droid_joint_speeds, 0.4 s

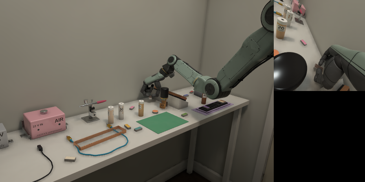R joints 26 31 77 31 -82 -52, 712 -171 814, 5 1 -100, 87 49 5, 3, tips 22 39 129, 24 69 131, 8 53 83, -13 49 74. Torso joints 587. Base. Camera 14 966 1280, 55 -78 -31, -81 -58 3

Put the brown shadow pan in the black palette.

[0.05, -0.39, 0.92, -0.29, 0.12, 0.63, 1.00, 0.000, 0.000, 0.000, 0.000, 0.000, 0.000, 0.000, 0.000, -0.010, 0.000, 0.003, -0.008, 0.000, 0.000, 0.000, 0.000]
